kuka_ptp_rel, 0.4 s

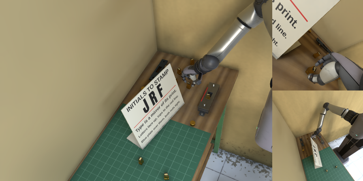R joints 116 61 17 109 21 34 -70, 461 -312 36, 0 0 -100, 97 -25 0, 18, tips 13 18 104, 13 60 105, 5 37 62, -8 34 55. Torso joints 831. Base. Camera 136 542 1023, 40 -54 -74, -87 -47 -13

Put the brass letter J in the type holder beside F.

PTP_REL {A1 -0.78, A2 -0.13, A3 0.42, A4 -0.42, A5 -0.42, A6 -0.11, A7 0.43}
GRIP(8.9)
SET_thumb({thumb_x -0.6, thumb_y 4.4, thumb_z 0.1})
SET_index({index_x 0.1, index_y -4.5, index_z 0.1})
